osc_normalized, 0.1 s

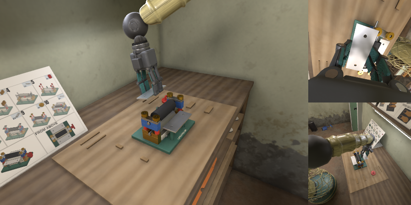R 802 -271 170, -21 4 -98, -96 18 21, 51. Base. Camera 519 302 464, 38 -79 -48, -91 -40 -5

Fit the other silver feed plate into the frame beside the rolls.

[0.001, 0.045, -0.105, 0.000, 0.000, 0.000, 0.26, 0.000, 0.000, 0.000]
